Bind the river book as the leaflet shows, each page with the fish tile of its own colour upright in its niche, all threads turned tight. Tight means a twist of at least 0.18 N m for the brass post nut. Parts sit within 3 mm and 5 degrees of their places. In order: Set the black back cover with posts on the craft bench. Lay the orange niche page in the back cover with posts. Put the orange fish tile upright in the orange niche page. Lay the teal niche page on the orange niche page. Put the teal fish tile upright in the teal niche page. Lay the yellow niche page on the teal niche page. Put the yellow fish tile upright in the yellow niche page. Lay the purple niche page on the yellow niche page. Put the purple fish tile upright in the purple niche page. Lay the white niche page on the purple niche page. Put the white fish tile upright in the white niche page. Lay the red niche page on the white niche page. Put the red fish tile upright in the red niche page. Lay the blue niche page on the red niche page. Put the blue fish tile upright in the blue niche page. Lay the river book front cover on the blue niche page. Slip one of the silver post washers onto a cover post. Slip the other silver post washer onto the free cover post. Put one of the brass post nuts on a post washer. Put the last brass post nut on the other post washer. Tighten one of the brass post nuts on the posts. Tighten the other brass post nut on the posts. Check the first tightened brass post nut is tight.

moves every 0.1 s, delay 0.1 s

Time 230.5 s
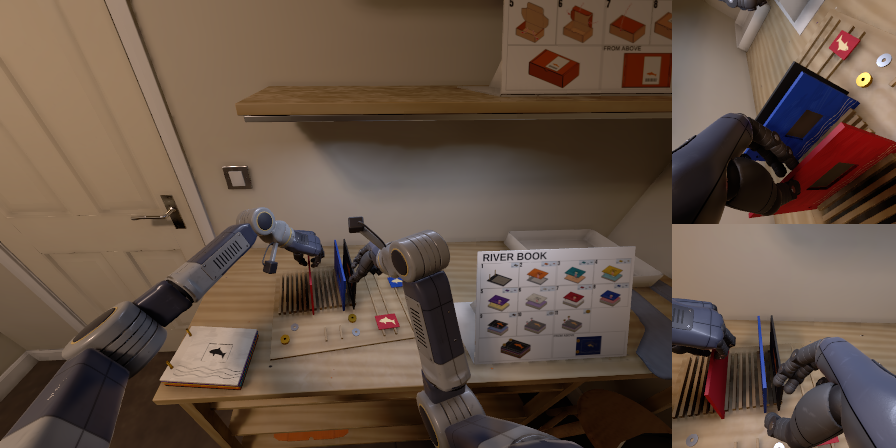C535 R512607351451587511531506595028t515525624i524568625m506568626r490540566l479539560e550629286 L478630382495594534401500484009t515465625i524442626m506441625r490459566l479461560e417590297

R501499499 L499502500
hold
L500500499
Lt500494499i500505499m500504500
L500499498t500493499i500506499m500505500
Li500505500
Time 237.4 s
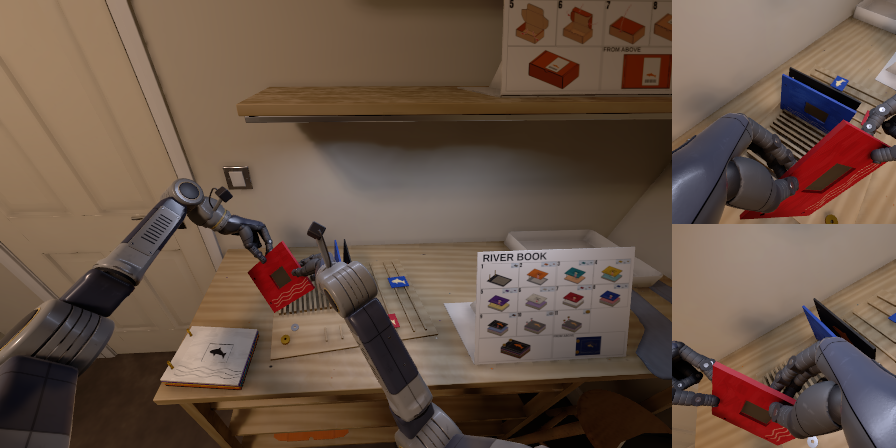C535 R477607353422555530549524584004t515537625i524556626m506556626r490540566l479539560e540633278 L452609366542580457453479415001t515461624i523445626m507445625r490457556l478459551e403581292

Ri500497500m500499500
Rt501512496i499496498m500495497r500500499l500500499
Rt503522491i498492496m499491495r500500497l501500497
Rt503527488i497489495m499488494
Ri497488495m499488494r500500497
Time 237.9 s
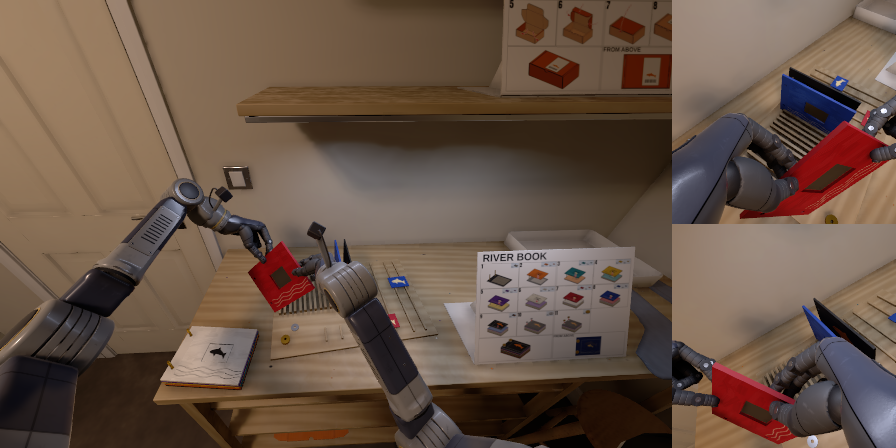C535 R477607353422555530549524584001t515539624i524555625m506555625r490540564l479539557e540633278 L452609366542580457452479415001t515461624i523445626m507445625r490457556l478459551e403581292

Rr500500497l501500497
hold
Rr500500497
Rr500500497l500500498
Lt501486495i499507497m499506497
Lt500495499i500502499m500502499
Rr500501498l500501498 Lt500501500i500499500m500499500
Lt500502500i499498500m500498500
Lt500503500i500497500m500497500
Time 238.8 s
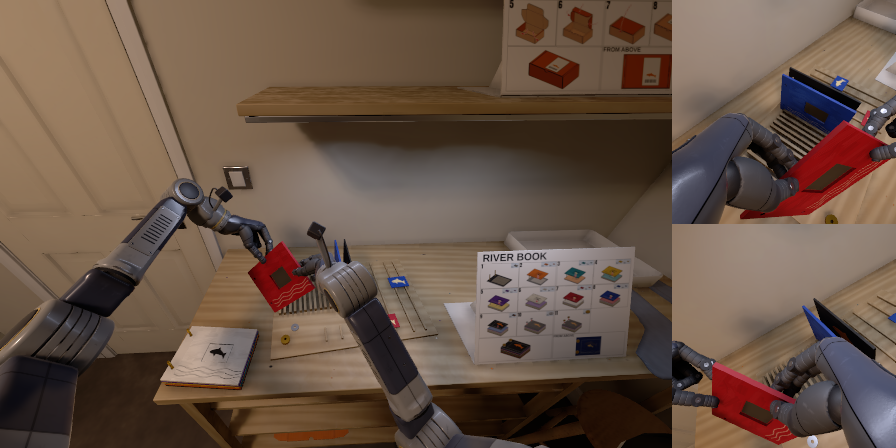C535 R477607353422555530549524584000t515539624i523555625m507555625r490540558l479540552e540633278 L452609366542580457453479415004t515463625i524444626m507444625r490457556l478459551e403581292

Rr499501499l500501499 Lt500504500i500496500m500496500
Lt500505500i500494500m500494500r500502504l500501502
Lr500501504l500502505
Rr500502499l500501500 Lr500502507l500501504
hold
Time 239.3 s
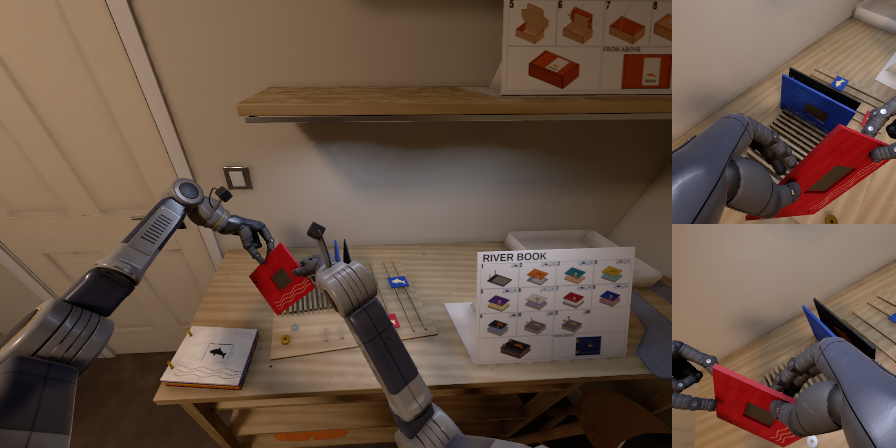C535 R477607353422555530549524584000t515539624i523555625m507555625r490541556l478541551e540633278 L452609366542580457452479415016t515468625i523438626m507438625r490459559l478460554e404581292

R500499498500500501500 L499498499501500500500t500503500i500497500m500497500r500500504l501500502
R495500492495502506500 L485492499502501501500t500511500i500489500m500489500r500500502
R490501487490503511500 L470487497504502503500t500519500i500482500m499481500r500500502l500500502
R486501485488504512500 L460493489506502505500t500520500i500480500m499480500r500500502l500500502e481494486
R485500485487504512500 L456503482507503506500r500500502e476502478
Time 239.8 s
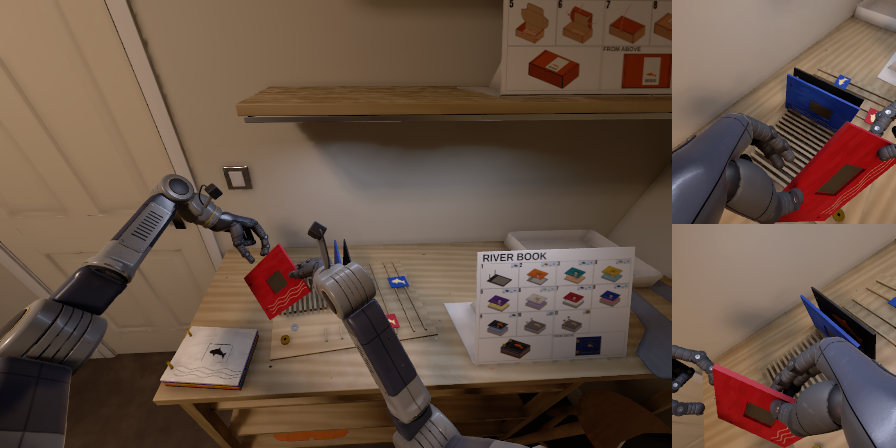C535 R474608349417549527548537579000t515539624i523555625m507555625r490543556l478542551e538633277 L443606366539583460451482415043t515482625i523424626m506423625r490460565l478460557e398579289

R484500485487504513500 L454507479508503506500m500494500e475506474
R485500486488504513500 L454507478508503506500l501500501
R486500486488504513500 L455507478508504506500
R486500486487504513500 L456507479508504506500l500501501
R486501485487504513500 L456508479508503507500e484506474
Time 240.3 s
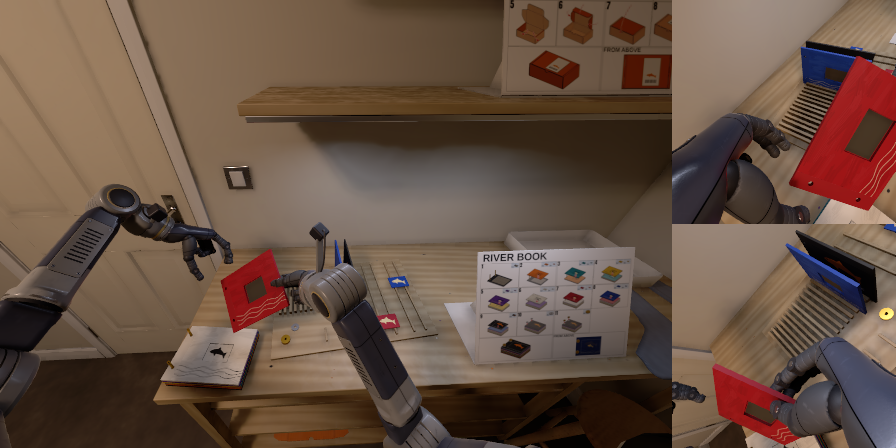C535 R465608342409535524542566563000t515539624i523555625m507555625r490543556l478542551e534632276 L417611355526592472448489415063t515492625i523414626m506414625r490459566l479460559e386584273

R486501485487504513500 L456507478508503507500e485504473
R485503485488504513500 L455508478507503506500e488505474
R485506486488504512500 L455508478507503506500e490505476
R486510486487504512500 L455508479508503506500e491504476
R486512486487504513500 L456507479508503506500
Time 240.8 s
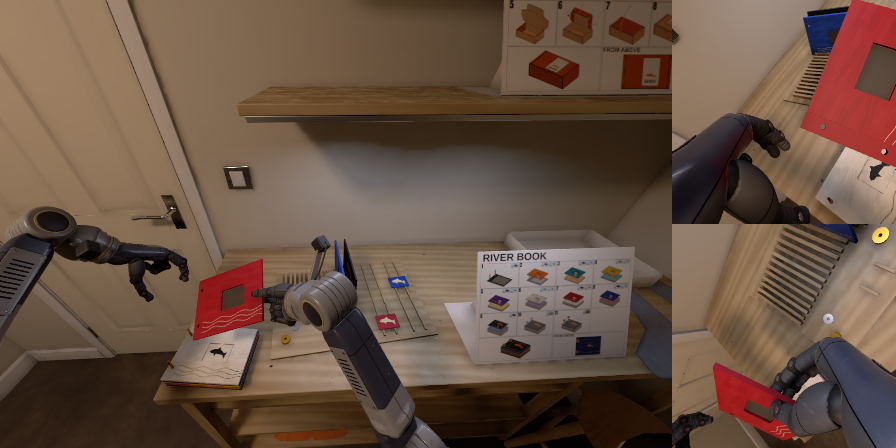C535 R456610334405519525528587541000t515539624i523555625m507555625r490543556l478542551e532634271 L391616344514598485444495417063t515492625i523414626m506414625r490460566l478461560e380587258

R487519486488504513500 L456509478508503507500
R487526486488504513500 L459512478508503507500
R488536487488504513500 L475524480507503506500
R490545489489504512500 L495536483505503505500e504523477
R491550490489503511500 L515540490503501503500e507526481
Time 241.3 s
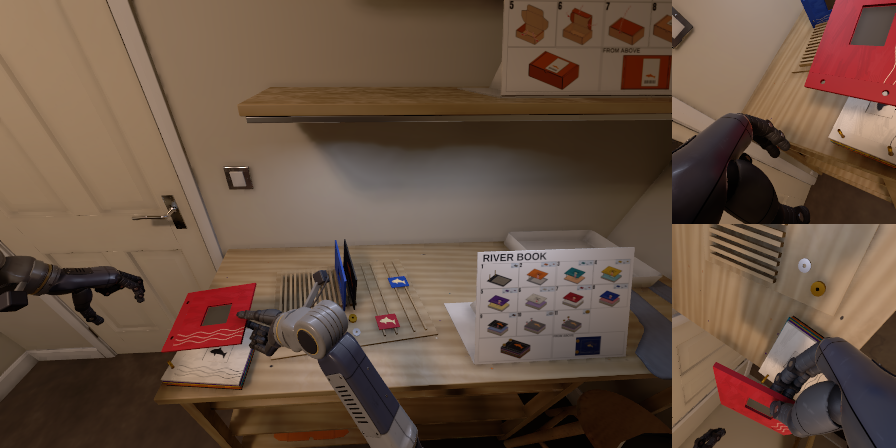C535 R448624328405503530508598517001t515539624i523555625m507555625r490543556l478542551e540639259 L371626334502600499440500420063t515492625i523414626m506414625r490460566l478461560e379595245

R492548490490503510500 L526536495
R497530494494502506500 L520521498
R500509497 L508506499
R501500499500500501500
hold
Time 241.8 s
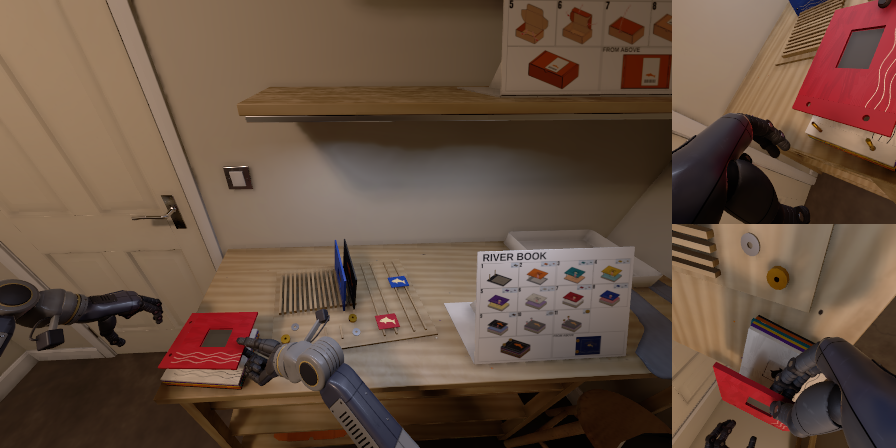C535 R445640325406495534497600505001t515539624i523554625m507555625r490543556l478542551e544640253 L378638332500600500440500420063t515492625i523414626m506414625r490460566l478461560e382602241

hold
hold
hold
R500498499
hold
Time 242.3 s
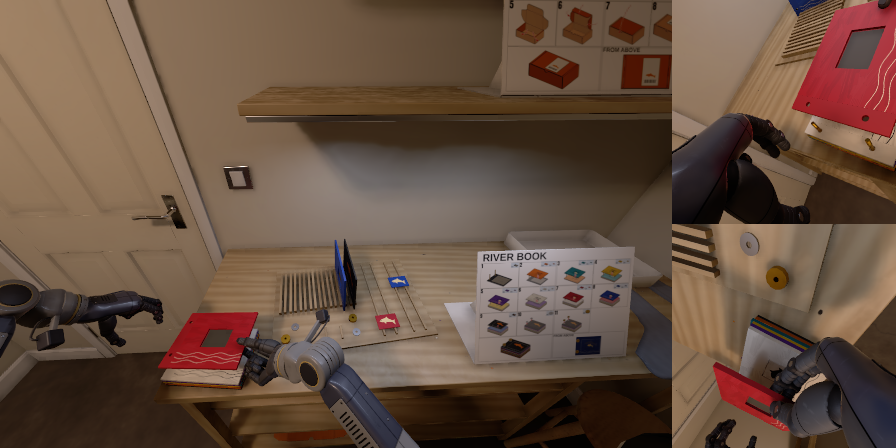C535 R445640325406495534497600505001t515539624i523554625m507555625r490543556l478542551e544640253 L378638332500600500440500420063t515492625i523414626m506414625r490460566l478461560e382602241

hold
R501499499
hold
hold
R496502500500499500500
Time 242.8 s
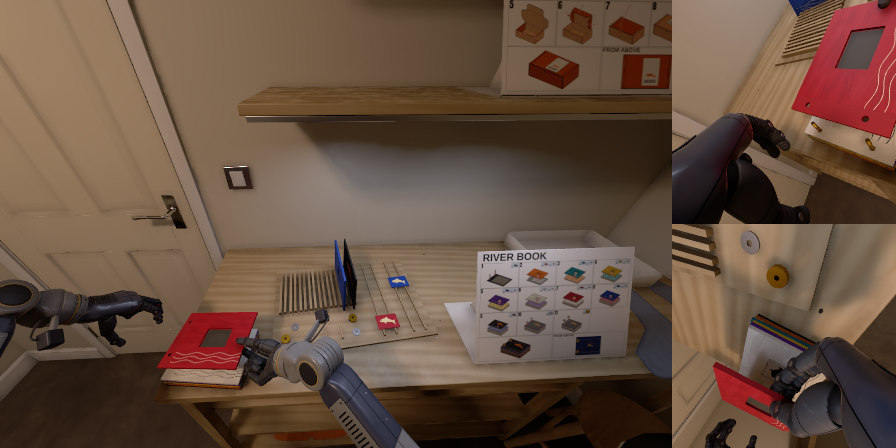C535 R445640325406495534497600505001t515539624i523554625m507555625r490543556l478542551e544640253 L378638332500600500440500420063t515492625i523414626m506414625r490460566l478461560e382602241

R491506501500498500500
R491509501
R495509500
R498505499
hold
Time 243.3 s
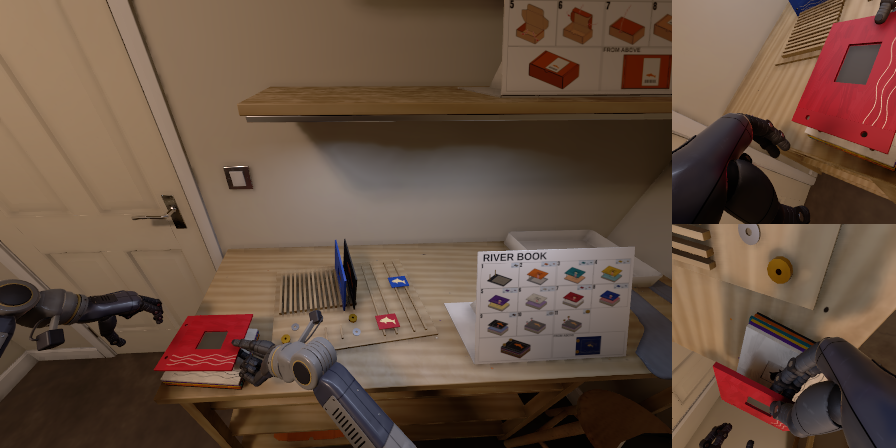C535 R441644325405496532497600504001t515539624i523554625m507555625r490543556l478542551e543640255 L378638332500600500440500420063t515492625i523414626m506414625r490460566l478461560e382602241

hold
R502500500
R501502500
R501504500
R501504499
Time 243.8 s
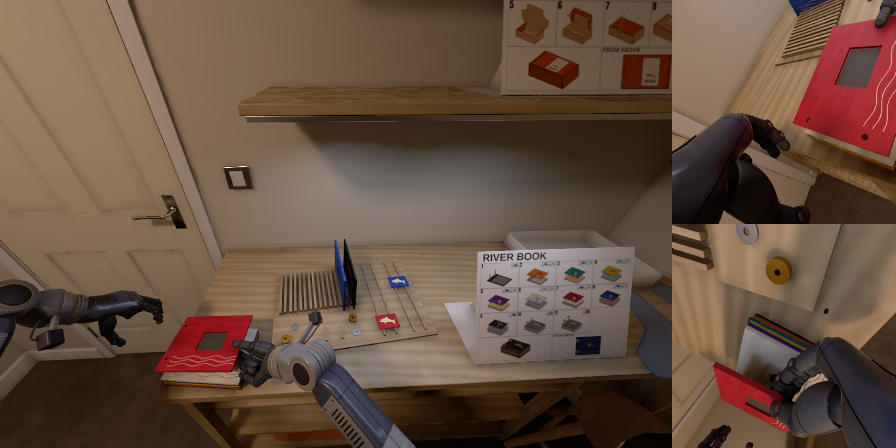C535 R441645325405496532497600505001t515539624i523554625m507555625r490543556l478542551e543640255 L378638332500600500440500420063t515492625i523414626m506414625r490460566l478461560e382602241

R502505499
R502505499
R501503499
hold
hold
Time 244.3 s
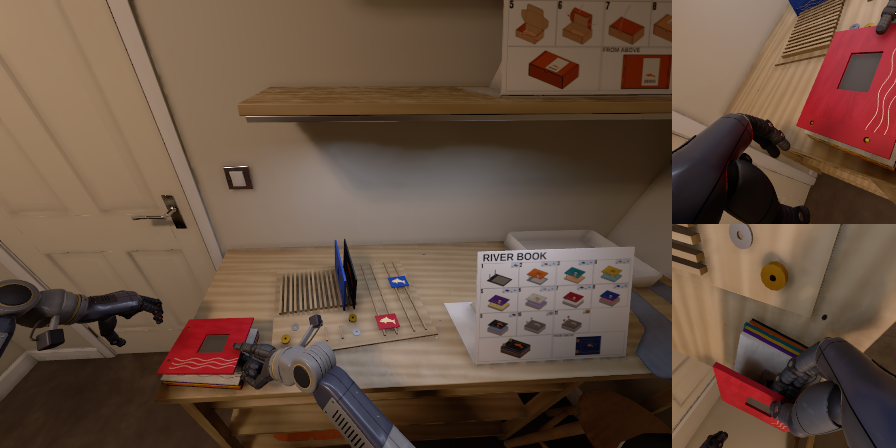C535 R441647325405496532497600505001t515539624i523554625m507555625r490543556l478542551e543640254 L378638332500600500440500420063t515492625i523414626m506414625r490460566l478461560e382602241

hold
L513500498500493501500
L525501497501486503500
L529501496501483503500
L529501496501483503500e507512485
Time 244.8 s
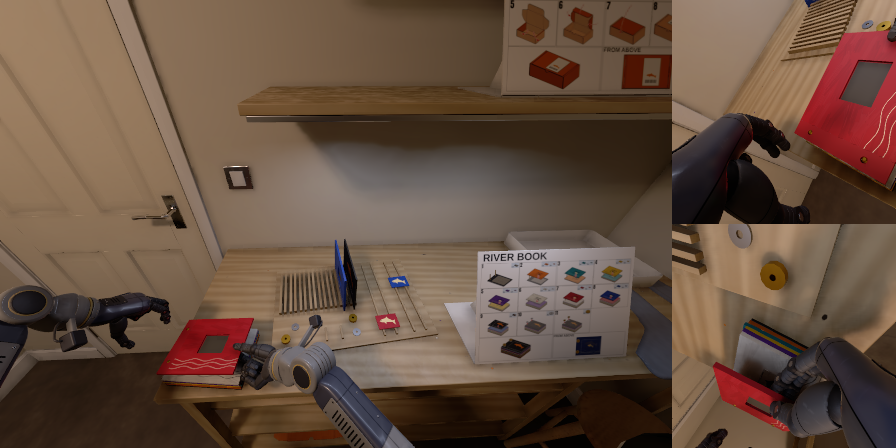C535 R441647325405496532497600505001t515539624i523554625m507555625r490543556l478542551e543640254 L386639331497600501454499411063t515492625i523414626m506414625r490460566l478461560e385607236

L528502497501483503500e507510488
L528503497501483503500
L529505496501483503500
L529508497501483502500
L525512497501485502500
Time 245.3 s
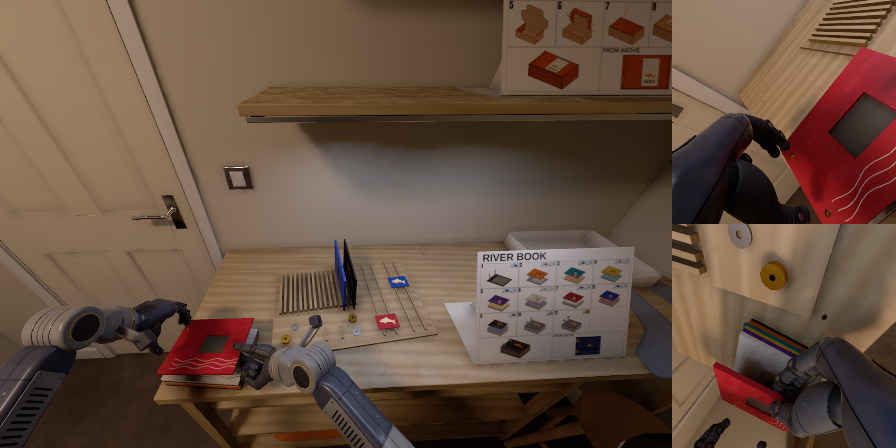C535 R441648325405496532497600505001t515539624i523554625m507555625r490543556l478542551e543640254 L401642330492600501485499401063t515492625i523414626m506414625r490460566l478461560e390615231

L519516498501489502500
R501500499500500499500 L511513498501494501500
R500500499499500497500t503519493i498491497m499491496 L504507499
R500500499499499491500t501506498i500497499m499497499
R500499499500499486500t500499500i500501500m500501500 L501501499
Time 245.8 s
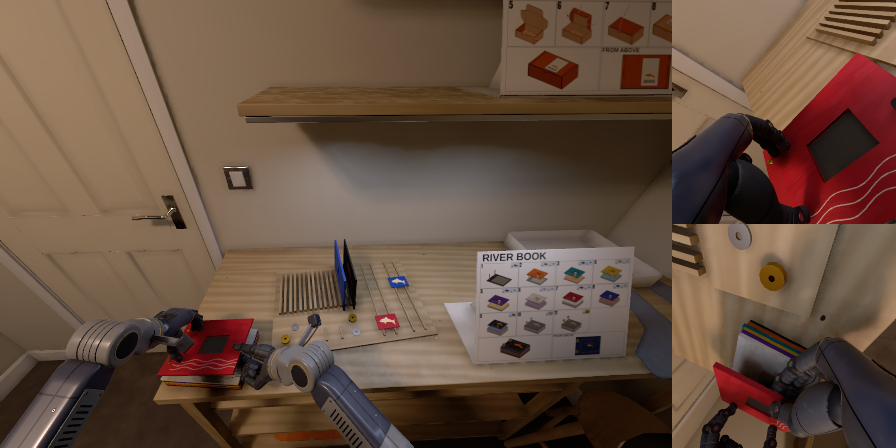C535 R440648325405503531504600504001t515538625i523555625m507555625r490543556l478542551e541640256 L406648330490599501496501400063t515492625i523414626m506414625r490460566l478461560e395620230

R501499500500500483500t500498500i500502500m500502500 L501504499
R501499500499501482500t500497500i500503500m501504500 L501507499e500500499
R501500499499501482500t500497500i500504500m500504500 L501508499
R502500499499500483500t500495500i500506500m500506500r500498504l501498502 L501508499
R507504499499500486500i500506499r500499504l501497503
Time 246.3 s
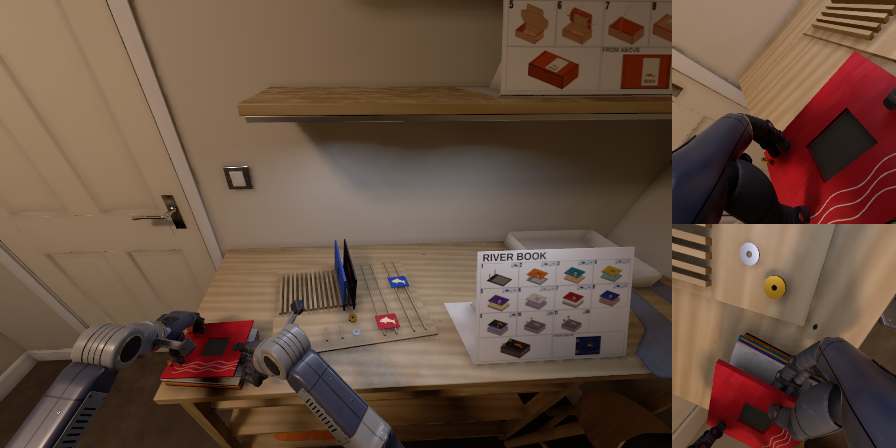C535 R441650325411534531536593502012t515534625i524561626m507560625r490542556l478541551e532636264 L406651330490599501495501400063t515492625i523414626m506414625r490460566l478461560e396621229

R512508499500500490500r500498507l501498505
R512510499500500495500 L501500499
R511509499r500500504l500500502 L501496499
R516505498i500498501r500500502l500500502 L501479499
R521497498r500500502 L501465499
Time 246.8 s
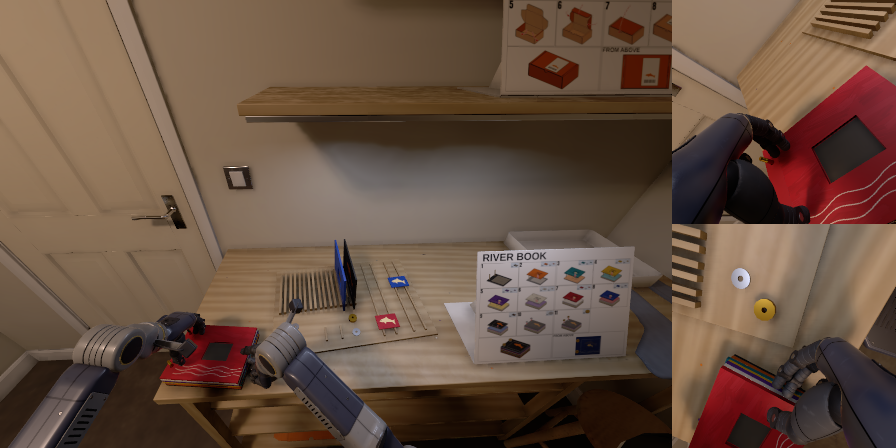C535 R447654325415542531545589502017t515531625i524564625m507563625r490541564l479539557e534637263 L406648330490599501496501400063t515492625i523414626m506414625r490460566l478461560e395620230

R521482498500500504500l500500502 L501474499
R517470498500500507500r500500502l500500502 L501490499
R510477499501500505500
hold
R501499499
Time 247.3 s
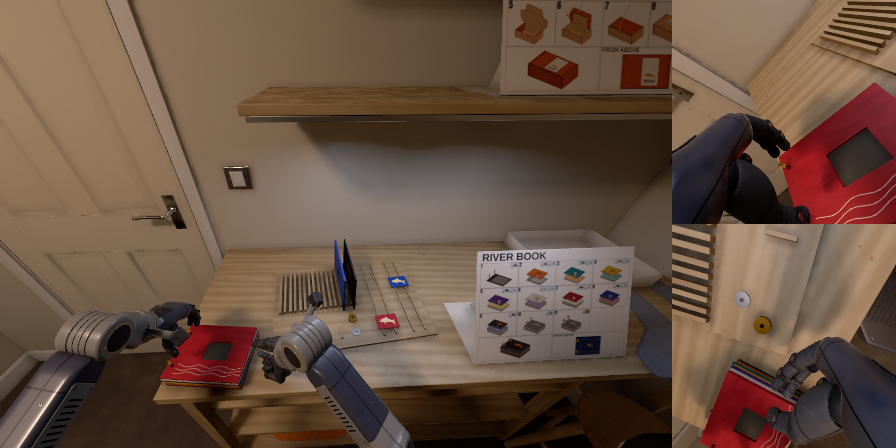C535 R454645325412536532539592503016t515531625i524563626m507563625r490541566l478539559e537638261 L406642330490599501496501400063t515492625i523414626m506414625r490460566l478461560e392617232

hold
R503499500500499500500t500496500i500504500m500504500
R512496503503494496500t500488500i500512500m500512500 L496499500499503500500
R522493507506488492500t500485500i500515500m500515500 L490498500499507499500
R526493509507486490500 L488497501500508499500
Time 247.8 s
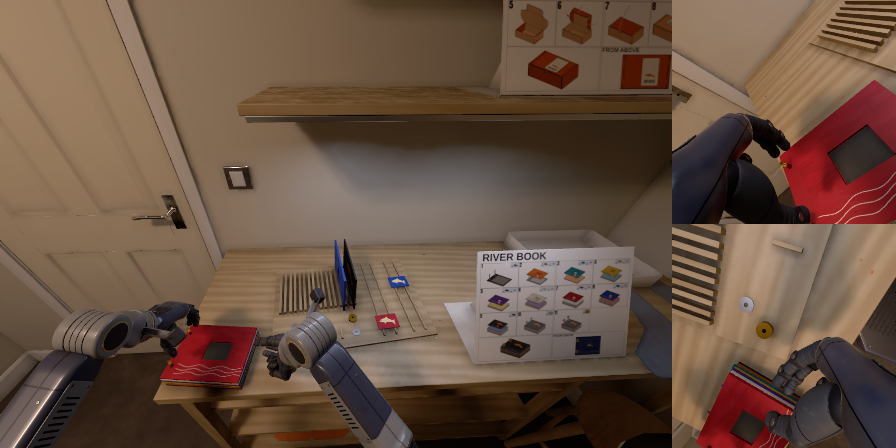C535 R459644326412540525544589511036t515522625i524573626m507573625r490541566l478539559e538638262 L404641330490600500490499400063t515492625i523414626m506414625r490460566l478461560e391616232

R526493509507486490500 L488498501500508499500e492490498
R526493509507486490500 L488498500499508499500
R525493509507486490500 L488497500500508499500
R525494509507486490500 L488497500500508498500
R526494509507486490500 L487497500500508498500
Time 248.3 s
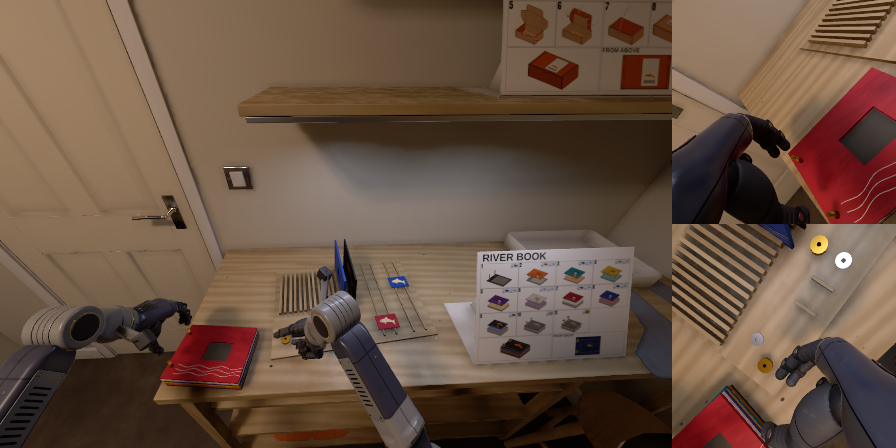C535 R473641331416554508553577535047t515516625i524578626m507578625r490541566l478539559e539637266 L397641330493600501475499403063t515492625i523414626m506414625r490460566l478461560e387611231

R526494509507486490500 L488498500499508499500
R525495509506486490500 L489498500499507499500
R525497508506486490500 L488497501500508499500
R525498508507485491500 L488497501500508499500
R525498508507485491500e509499507 L488498500500508499500
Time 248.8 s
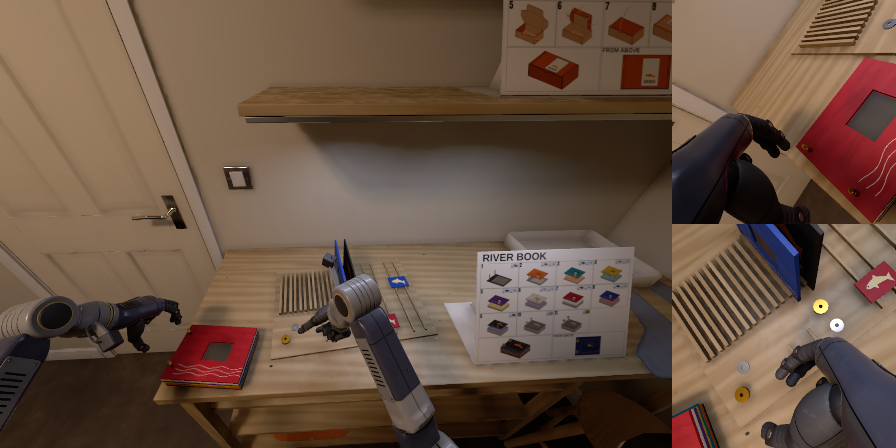C535 R487640336428569494553561559047t515516625i524578626m507578625r490541566l478539559e542636269 L390640331496600501461499408063t515492625i523414626m506414625r490460566l478461560e385608234

R525498508507486490500 L488497500500508499500
R525498508507486490500 L489497500499508499500
R525498508507486490500 L489498500499508499500e494489508
R525499508507486490500 L488498501500507499500
R524499507507486490500 L488497501500508499500
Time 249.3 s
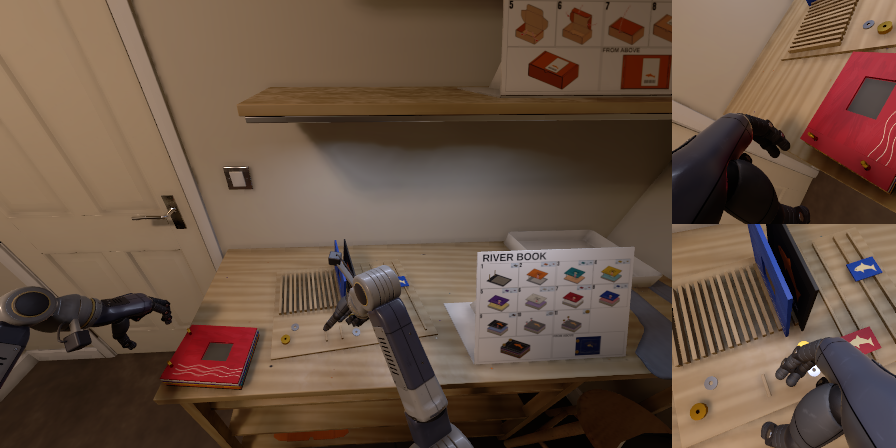C535 R501640341445582486544542579047t515516625i524578626m507578625r490541566l478539559e546636272 L383639332498600500447499415063t515492625i523414626m506414625r490460566l478461560e382603237

R525499507507486490500 L488497500500508499500
R525499508508486490500 L489497500500507499500
R525499507507486491500 L494498500500504499500
R525499507507486491500
R524500507507486490500
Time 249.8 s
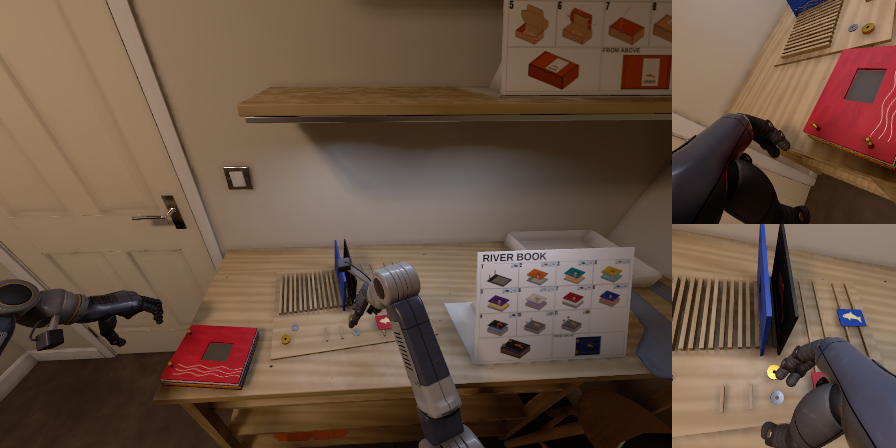C535 R515640345465593486526524593047t515516625i524578626m507578625r490541566l478539559e550636272 L378638332500600500439500421063t515492625i523414626m506414625r490460566l478461560e381601241

R524501507507486490500
R524502507507486490500
R525504506507485490500
R525507506507485490500
R525510506507486490500
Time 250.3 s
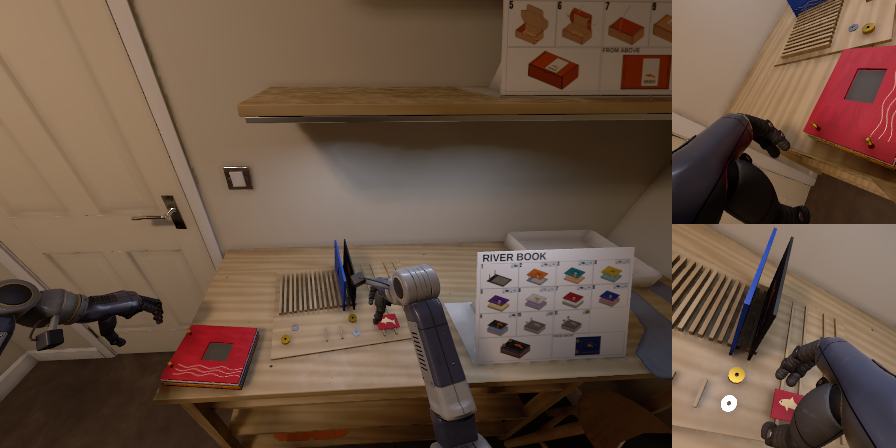C535 R529642350487599492502508600047t515516625i524578626m507578625r490541566l478539559e554637269 L378638332500600500439500421063t515492625i523414626m506414625r490460566l478461560e381601241

R525517507507486490500
R523522506507487491500
R514515503505492495500
R505505500
hold
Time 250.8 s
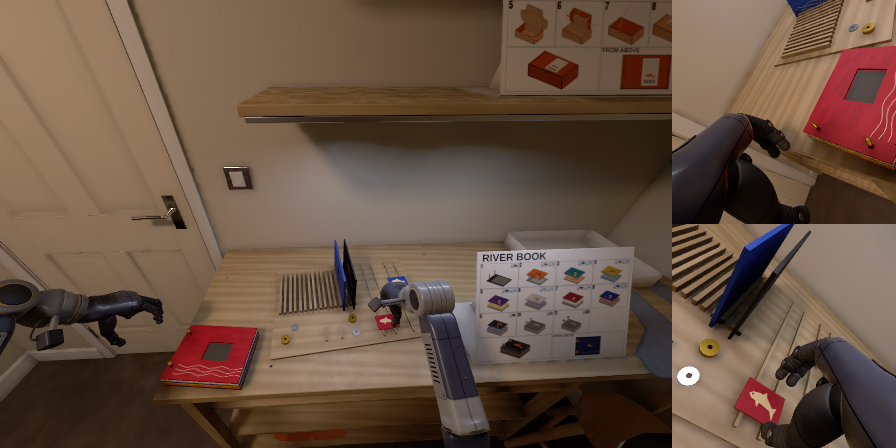C535 R538650353500600500484500599047t515516625i524578626m507578625r490541566l478539559e555639262 L378638332500600500439500421063t515492625i523414626m506414625r490460566l478461560e381601241

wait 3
R501500499
hold
hold
R501516503500499500500
R500529506
R500526504
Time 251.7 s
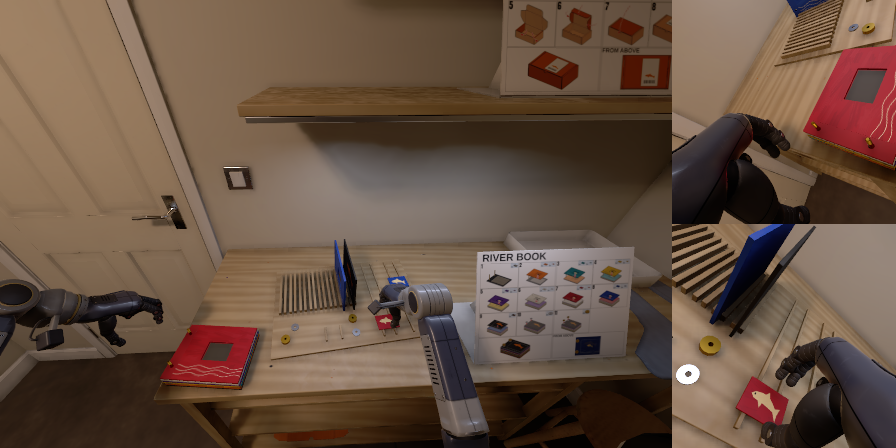C535 R538656354500600500484500599047t515516625i524578626m507578625r490541566l478539559e555639260 L378638332500600500439500421063t515492625i523414626m506414625r490460566l478461560e381601241

R501514501
R501506500
R501501499500500500500
hold
Rt500506500i500495500m500496500
Rt500507500i500494500m500495500
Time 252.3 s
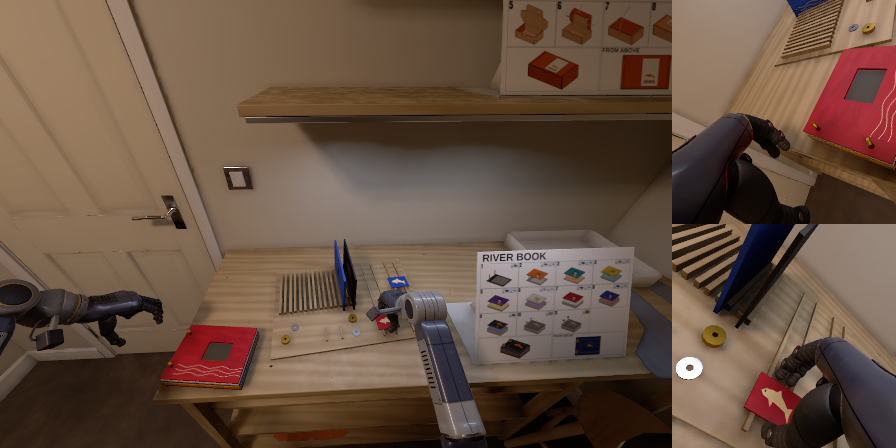C535 R538660355500600500484500599047t515516625i524578626m507578625r490541566l478539559e555640259 L378638332500600500439500421063t515492625i523414626m506414625r490460566l478461560e381601241

Rt500507500i500494500m500495500
Rt500501500i500498500m500495500
Rt500503499i500497499m500499499
Rt501507499i499495499m499498499r500500498l501500499
Rt501509498r500500497l501500498
Rm500498500l501500497
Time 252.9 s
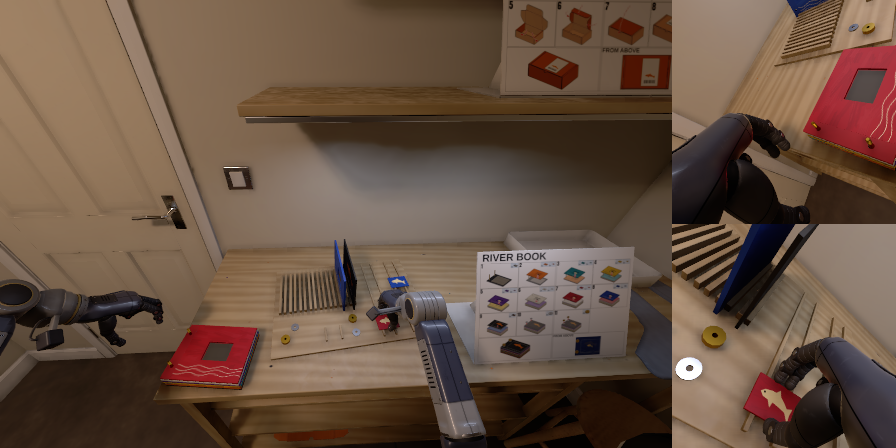C535 R538660355500600500484500599036t515522624i524572625m506573625r490541565l479539559e555640259 L378638332500600500439500421063t515492625i523414626m506414625r490460566l478461560e381601241

Rt501506499i500496500m500497500r500500497
Rt500505499i500496499r500500497l500500498
Rt500507499i500496499m500496499l500500498
R501501499t501508499i500496499r500500497l500501498
R501496499l501501498
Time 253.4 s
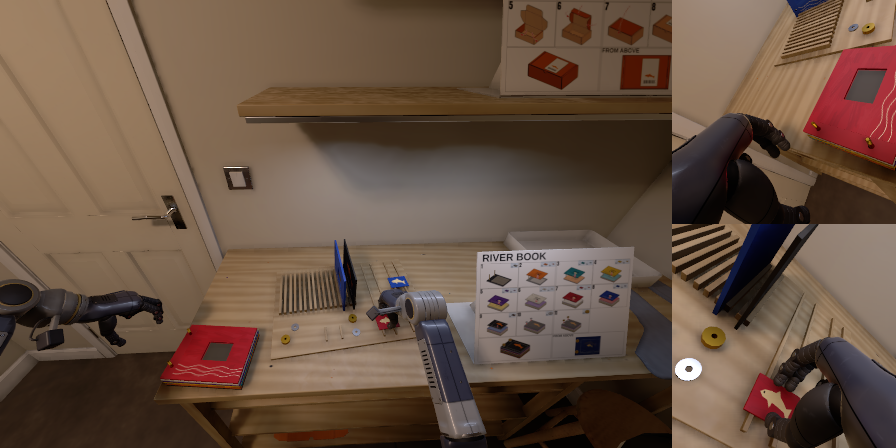C535 R538660355500600500484500599030t515525624i524569625m506571625r490541561l479539555e555640259 L378638332500600500439500421063t515492625i523414626m506414625r490460566l478461560e381601241

R500487499t501508498r500500497l501501498
R498471499l500501498
R496458498r500501498
R493451497
R491449497r499501498l500501499
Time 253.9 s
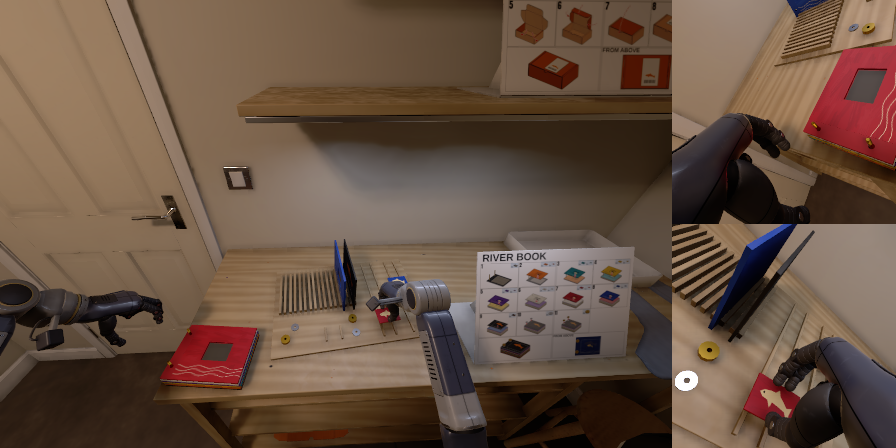C535 R537646354500600500484500599029t515526624i524569625m506572625r490541558l479541552e555637268 L378638332500600500439500421063t515492625i523414626m506414625r490460566l478461560e381601241

R485450496500501500500
R476454494500502500500e498484537
R466464492499502500500r500502499
R458475490499502500500
R452486488500502500500
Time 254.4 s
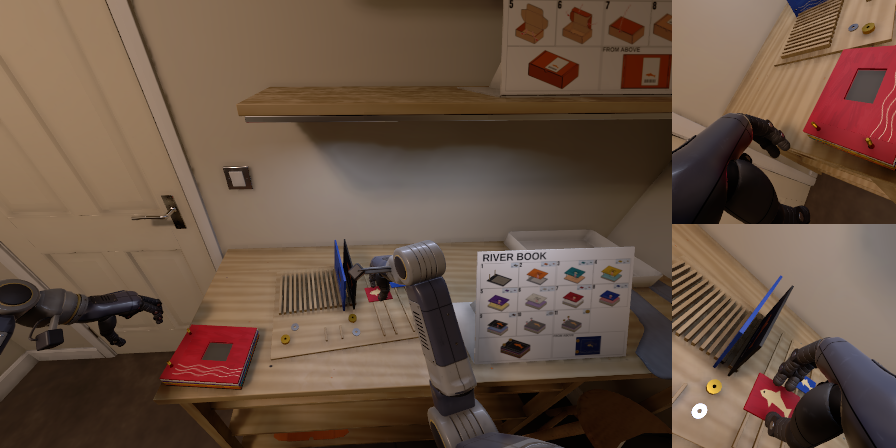C535 R523622351500600500487500599029t515526624i524569625m506572625r490543556l478542551e552630285 L378638332500600500439500421063t515492625i523414626m506414625r490460566l478461560e381601241

R449494488500503500500
R448498488500503500500
R449499488500502501500
R449500488500502501500
R449500488500503500500
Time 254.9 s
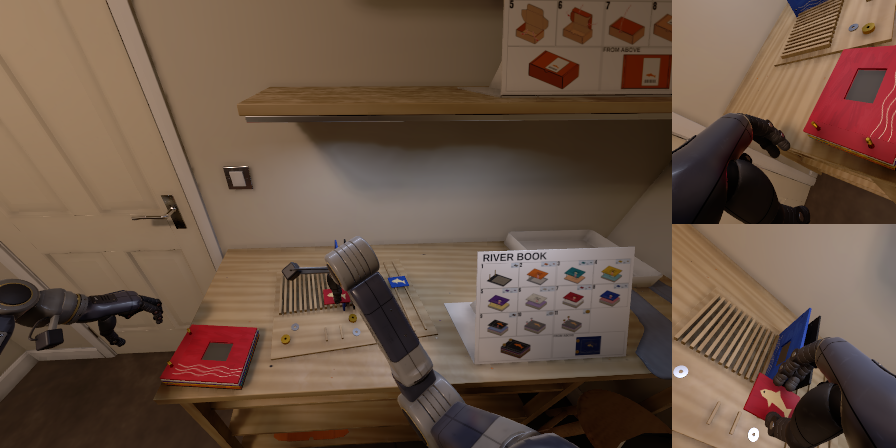C535 R494619345500600500491500600029t515526624i524569625m506572625r490543556l478542551e538625290 L378638332500600500439500421063t515492625i523414626m506414625r490460566l478461560e381601241

R448499487500503500500
R449500487500503501500
R450506488501502501500
R451512488501502501500
R454519489500502500500
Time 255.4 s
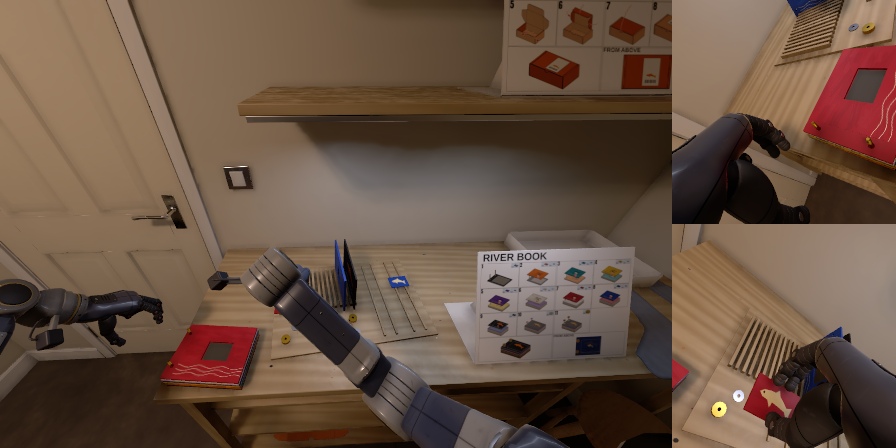C535 R465622339500600500497500600029t515526624i524569625m506572625r490543556l478542551e522619290 L378638332500600500439500421063t515492625i523414626m506414625r490460566l478461560e381601241

R456525489500502500500
R457529490500502501500
R459531490500502501500
R459531490501502501500
R459531490501502501500
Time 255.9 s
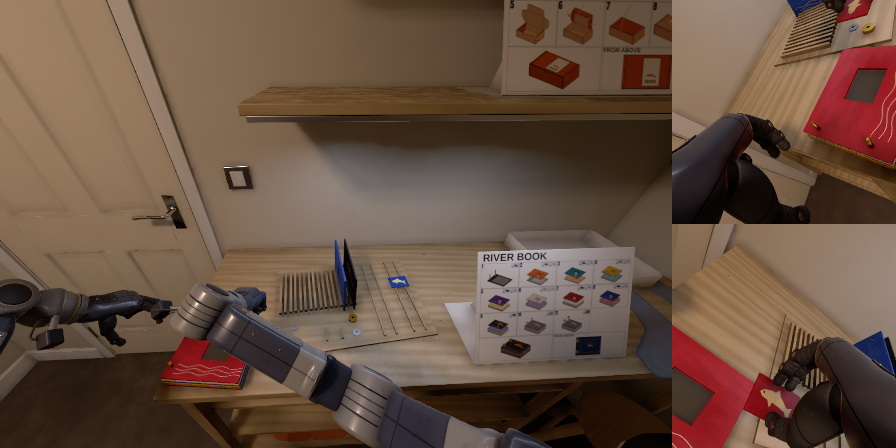C535 R441637333501600499501501600029t515526624i524569625m506572625r490543556l478542551e509614285 L378638332500600500439500421063t515492625i523414626m506414625r490460566l478461560e381601241

R459531490500502501500
R462529491500502501500
R478517494
R494505498
hold
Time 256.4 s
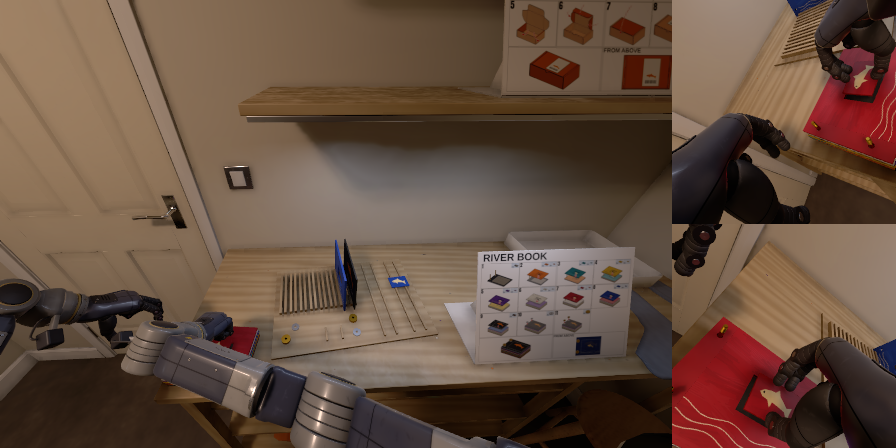C535 R423650329501600500504500600029t515526624i524569625m506572625r490543556l478542551e499605280 L379638332500600500439500421063t515492625i523414626m506414625r490460566l478461560e382601241

hold
hold
R501499499
R501501499501502501500
R501505499503504504500
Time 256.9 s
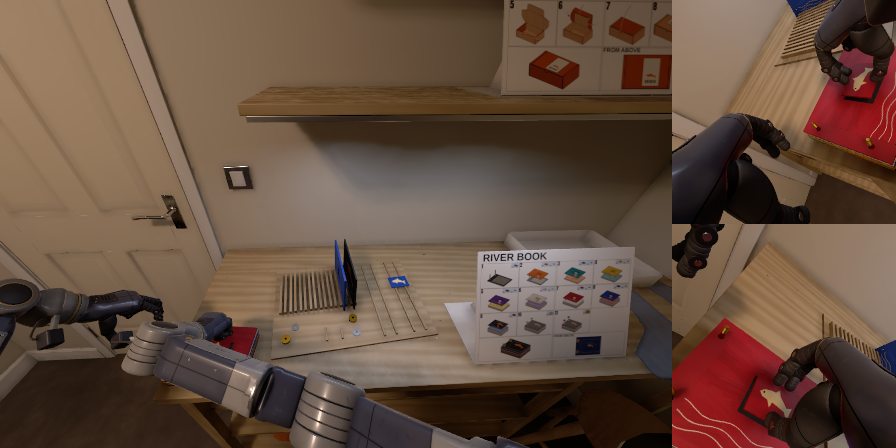C535 R423650329500600500505500600029t515526624i524569625m506572625r490543556l478542551e498606280 L378638332500600500439500421063t515492625i523414626m506414625r490460566l478461560e382601241

R502507499503504504500
R503505499503502503500
R502502498
R504501497
R503500497499500499500
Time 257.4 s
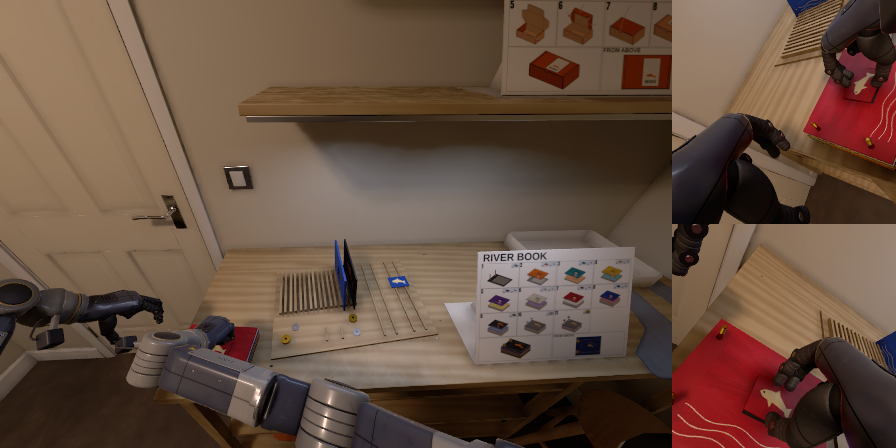C535 R423653329495600504509496600029t515526624i524569625m506572625r490543556l478542551e501609279 L378638332500600500439500421063t515492625i523414626m506414625r490460566l478461560e381601241

R501500499497500498500
R500500500497500497500
R500500500497500497500
Rt501506499i499498499r500499501
Rt500501500i500501500m500499500r500500503l501499503
